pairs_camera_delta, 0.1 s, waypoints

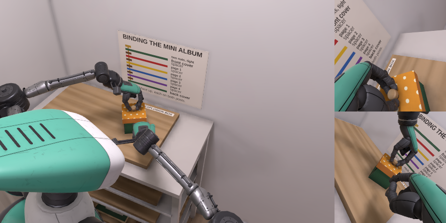R -103 115 1077, -6 56 83, -13 -83 55, 0, tips 32 78 94, 29 110 122, 6 40 64, -10 38 59, -22 38 54. L -142 -18 1211, 0 76 65, -89 30 -35, 14, tips 15 -31 124, 24 -60 126, 6 -59 125, -10 -43 56, -22 -42 51. Base. Camera 925, 2 -75 -66

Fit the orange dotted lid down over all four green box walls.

R: position x=+0 y=+0 z=+0 rotation rx=+0.3 ry=-0.2 rz=+0.2 thumb thumb_x=+0 thumb_y=+0 thumb_z=+0 index index_x=+0 index_y=+0 index_z=+0 middle middle_x=+0 middle_y=+0 middle_z=+0 ring ring_x=+0 ring_y=+0 ring_z=+0 little little_x=+0 little_y=+0 little_z=+0 | L: position x=-1 y=+2 z=+2 rotation rx=-0.1 ry=-0.1 rz=+0.1 grip=-14 thumb thumb_x=+2 thumb_y=-17 thumb_z=-5 index index_x=-2 index_y=+10 index_z=-3 middle middle_x=-1 middle_y=+6 middle_z=-3 ring ring_x=+0 ring_y=+0 ring_z=+0 little little_x=+0 little_y=+0 little_z=+0 | base forward=+0 left=+0 turn_left=+0.0
